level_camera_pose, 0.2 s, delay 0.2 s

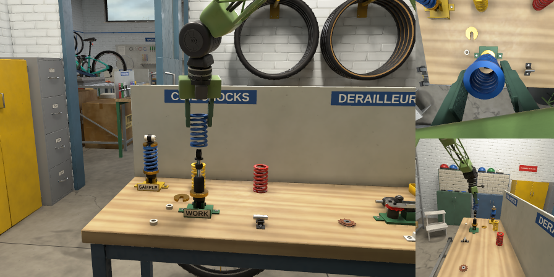R -25 164 940, -3 97 25, 99 -1 14, 50. Base. Camera 429, 0 21 98, 100 0 0
R494541485497597525599499514050 B500500500

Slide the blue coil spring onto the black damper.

R494545485497597525599499514041
